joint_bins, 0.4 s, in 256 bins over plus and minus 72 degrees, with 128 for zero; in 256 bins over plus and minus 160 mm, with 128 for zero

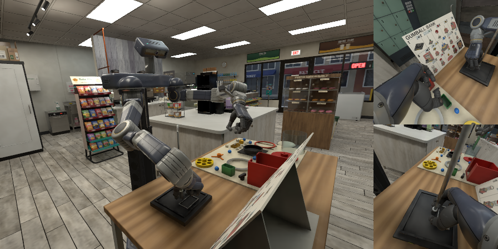R joints 46 71 -58 25 88 -112 -87, 475 -400 943, -41 10 -91, 24 97 0, 24, tips 15 28 124, 24 66 125, 6 67 126, -10 40 66, -21 39 59. L joints 3 89 -79 52 100 -60 13, 583 -134 1104, -29 -30 -91, -76 65 3, 13, tips 17 -27 106, 18 -67 107, 6 -44 74, -10 -40 66, -21 -39 60. Torso joints 632. Base. Camera 769 -852 1314, -49 84 -22, 87 49 -4

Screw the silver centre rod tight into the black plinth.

128 128 129 127 129 128 128 39 128 131 128 128 125 128 128 123 128 128 128 128 128 128 128 128 128 128 128 128 128 128 35 128 128 128 128 128 128 128 128 128 128 128 128 128 128 128 128 128 128 128
